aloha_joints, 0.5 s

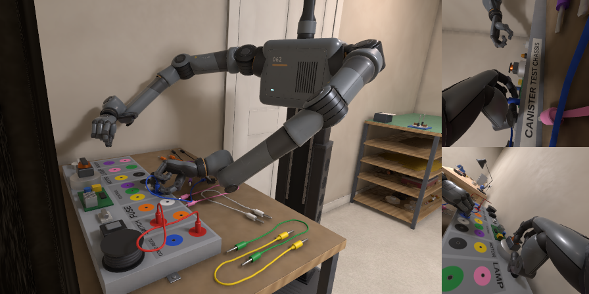R joints 40 82 -83 63 22 52 57, 596 -474 134, 37 34 -86, 66 56 50, 9, tips 17 28 108, 26 64 109, 6 44 75, -13 40 67. L joints 66 8 -111 56 -47 -42 102, 603 -204 50, 83 -12 -55, -19 86 -47, 0, tips 12 -35 106, 25 -58 109, 6 -44 68, -13 -41 62. Torso joints 751. Base. Camera 1086 384 408, -78 -56 -28, -60 80 4
[1.159, 0.136, -1.933, 0.981, -0.826, -0.740, 1.781, 0.00, 0.012, -0.035, 0.106, 0.025, -0.058, 0.109, 0.006, -0.044, 0.068, -0.013, -0.041, 0.062, 0.701, 1.424, -1.443, 1.100, 0.383, 0.914, 0.992, 0.09, 0.017, 0.028, 0.108, 0.026, 0.064, 0.109, 0.006, 0.044, 0.075, -0.013, 0.040, 0.067, 0.751, 0.000, 0.000, 0.000]

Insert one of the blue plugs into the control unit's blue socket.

[1.184, 0.179, -1.902, 1.065, -0.783, -0.742, 1.718, 0.11, 0.018, -0.028, 0.108, 0.026, -0.064, 0.109, 0.006, -0.045, 0.078, -0.013, -0.041, 0.068, 0.700, 1.425, -1.442, 1.102, 0.384, 0.913, 0.991, 0.09, 0.017, 0.028, 0.107, 0.025, 0.064, 0.109, 0.006, 0.044, 0.075, -0.013, 0.040, 0.067, 0.751, 0.000, 0.000, 0.000]
